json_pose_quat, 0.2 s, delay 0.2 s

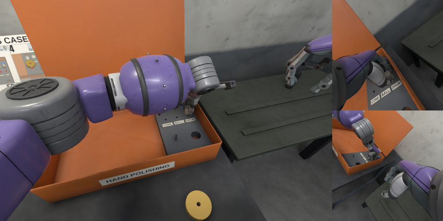R 415 -403 242, 0 0 -100, 88 48 0, 31, tips 15 24 125, 23 70 126, 6 69 125, -10 40 66. L 560 -180 71, -1 -3 -100, -100 3 1, 14, tips 15 -32 124, 24 -61 125, 6 -61 125, -10 -43 55. Base. Head -12 44. Camera 180 -17 451, 70 -15 -69, -21 -98 0
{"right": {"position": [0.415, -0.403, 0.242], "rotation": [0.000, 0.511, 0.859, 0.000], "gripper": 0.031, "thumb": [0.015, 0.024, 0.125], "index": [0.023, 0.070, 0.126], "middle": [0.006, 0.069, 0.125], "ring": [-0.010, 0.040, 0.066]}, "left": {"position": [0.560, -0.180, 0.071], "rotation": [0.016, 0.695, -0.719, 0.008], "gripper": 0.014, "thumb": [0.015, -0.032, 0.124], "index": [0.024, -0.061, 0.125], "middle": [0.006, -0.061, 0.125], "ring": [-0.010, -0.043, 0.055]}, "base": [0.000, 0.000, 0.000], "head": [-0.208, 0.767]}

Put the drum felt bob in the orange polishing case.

{"right": {"middle": [0.006, 0.070, 0.125], "ring": [-0.010, 0.041, 0.066]}, "left": {"gripper": 0.019, "thumb": [0.015, -0.030, 0.124], "index": [0.024, -0.064, 0.125], "middle": [0.006, -0.064, 0.125]}, "head": [-0.207, 0.766]}
